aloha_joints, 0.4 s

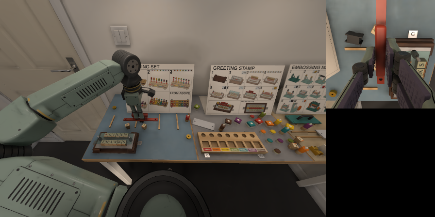R joints -82 104 71 122 68 98 47, 588 116 144, 1 -1 -100, -100 1 -1, 14. Torso joints 608. Base. Head 0 46. Camera 237 0 539, 70 0 -72, 0 -100 0
[-1.431, 1.810, 1.231, 2.126, 1.189, 1.711, 0.820, 0.12, 0.608, 0.000, 0.000, 0.000, -0.001, 0.799]

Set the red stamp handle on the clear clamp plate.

[-1.738, 1.797, 1.212, 2.165, 1.176, 1.727, 1.089, 0.06, 0.607, 0.000, 0.000, 0.000, -0.001, 0.799]
